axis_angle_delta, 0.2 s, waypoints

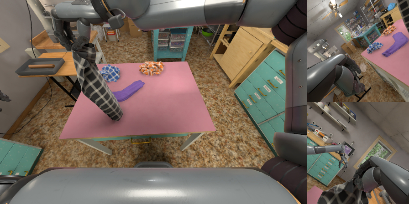R 440 239 547, -1 51 -86, -3 86 51, 0, tips 15 45 121, 24 58 124, 6 59 125, -13 52 121. L 374 662 336, 25 -5 -97, -96 15 -25, 30, tips 17 -23 123, 26 -70 125, 6 -70 125, -15 -70 121. Base. Head 0 54. Camera 123 -1 701, 58 0 -81, 0 -100 0

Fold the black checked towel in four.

right position: -0.2 2.3 -1.7; rotation: 1.00 0.02 0.04 1.4; thumb: 0.6 2.6 -1.4; index: -0.2 -2.0 -0.9; middle: 0.0 -1.0 -0.5; ring: 0.0 0.0 0.0
left position: 0.0 0.1 -0.1; rotation: -0.98 0.22 0.02 0.1; gripper: 3.0; thumb: 0.0 0.1 0.0; index: 0.0 0.0 0.0; middle: 0.0 0.0 0.0; ring: 0.0 0.0 0.0
base: 0.0 0.0 0.0
